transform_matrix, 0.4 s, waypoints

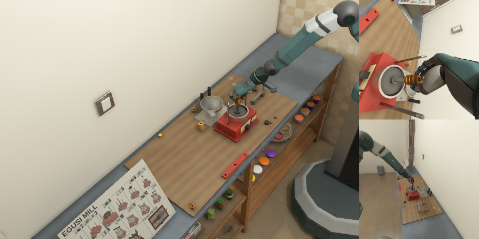R 404 -525 215, -18 -39 -90, 89 -46 2, 24, tips 15 28 124, 21 67 125, 3 66 127. Base. Camera 1481 186 1378, -48 -51 -71, -66 74 -8
matrix: 0.419 0.890 -0.179 0.404 0.802 -0.455 -0.386 -0.525 -0.425 0.018 -0.905 0.215; gripper: 0.024; thumb: 0.015 0.028 0.124; index: 0.021 0.067 0.125; middle: 0.003 0.066 0.127
base: 0.000 0.000 0.000

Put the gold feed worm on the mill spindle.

matrix: 0.407 0.894 -0.187 0.404 0.807 -0.448 -0.385 -0.525 -0.428 0.006 -0.904 0.207; gripper: 0.010; thumb: 0.016 0.043 0.120; index: 0.021 0.058 0.123; middle: 0.004 0.062 0.126
base: -0.001 0.000 0.000
